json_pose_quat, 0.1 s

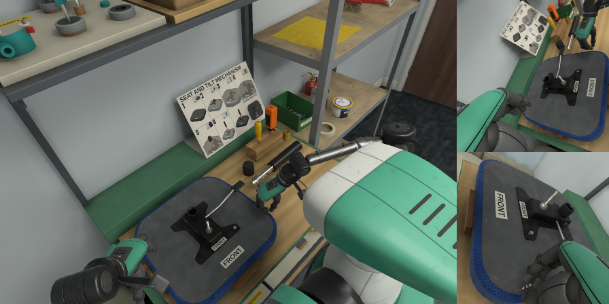R 384 -119 133, -2 -1 -100, 58 81 -2, 3, tips 15 37 125, 23 56 125, 7 55 126, -10 42 59, -22 40 54. L 343 338 418, 1 0 -100, -70 71 -1, 96, tips 15 12 123, 21 -106 124, 4 -106 125, -13 -107 122, -28 -104 102. Base. Camera -8 368 1027, 55 -46 -69, -69 -72 -8
{"right": {"position": [0.384, -0.119, 0.133], "rotation": [0.006, -0.307, -0.952, 0.009], "gripper": 0.003, "thumb": [0.015, 0.037, 0.125], "index": [0.023, 0.056, 0.125], "middle": [0.007, 0.055, 0.126], "ring": [-0.010, 0.042, 0.059], "little": [-0.022, 0.040, 0.054]}, "left": {"position": [0.343, 0.338, 0.418], "rotation": [0.004, -0.380, 0.925, -0.003], "gripper": 0.096, "thumb": [0.015, 0.012, 0.123], "index": [0.021, -0.106, 0.124], "middle": [0.004, -0.106, 0.125], "ring": [-0.013, -0.107, 0.122], "little": [-0.028, -0.104, 0.102]}, "base": [0.000, 0.000, 0.000]}

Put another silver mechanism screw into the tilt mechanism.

{"right": {"position": [0.396, -0.064, 0.140], "rotation": [0.004, -0.308, -0.951, 0.006], "gripper": 0.000, "thumb": [0.015, 0.043, 0.123], "index": [0.023, 0.053, 0.124], "middle": [0.007, 0.052, 0.124], "little": [-0.021, 0.040, 0.053]}}
